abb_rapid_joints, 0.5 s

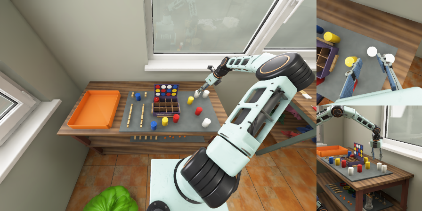R joints 49 58 38 74 -20 48 -52, 640 -225 137, 25 19 -95, 59 -80 -1, 55. Torso joints 346. Base. Head 0 52. Camera -5 135 736, 62 0 -78, 0 -100 0
MoveAbsJ [48.6,57.6,37.9,73.9,-19.8,48.5,-52.2], vmax, fine, tool0;
g_MoveTo 54.9;
Set_torso [346.4];
Set_base [0.0,0.0,0.0];
Set_head [0.0,51.6];

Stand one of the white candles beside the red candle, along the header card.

MoveAbsJ [46.8,68.1,37.0,51.7,-19.8,59.4,-60.1], vmax, fine, tool0;
